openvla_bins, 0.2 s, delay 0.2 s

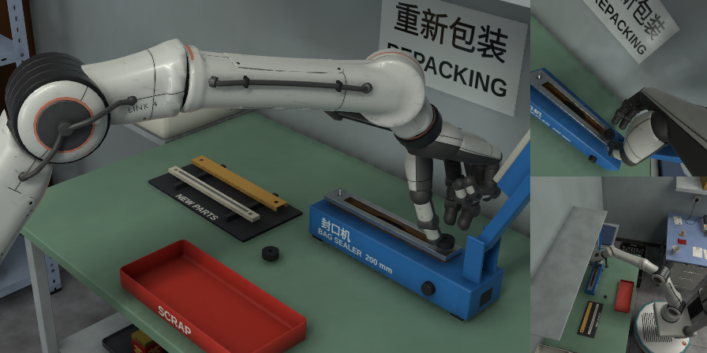R 269 69 1269, 12 91 39, 71 -36 61, 37, tips 21 37 177, 34 96 178, 9 96 178, -14 57 94, -30 56 85. Base. Camera 791, 0 -88 -48

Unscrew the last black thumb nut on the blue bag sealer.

128 133 131 128 127 128 68 128 128 128 128 128 128 128 128 128 128 128 128 128 128 128 128 128 128
